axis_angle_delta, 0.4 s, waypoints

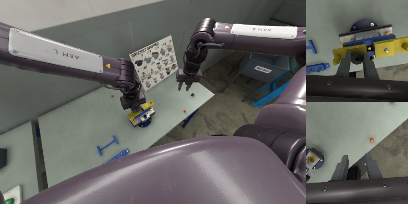R 433 -300 231, -1 0 -100, -34 -94 0, 33. L 406 -14 182, 0 0 -100, 7 -100 0, 23. Base. Camera 122 -22 677, 52 -16 -84, -30 -96 0

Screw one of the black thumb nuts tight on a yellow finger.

right position: 0.0 0.0 0.0
left position: 0.0 0.0 -0.2; rotation: 0.00 0.00 -1.00 51.9; gripper: 0.0
base: 0.0 0.0 0.0
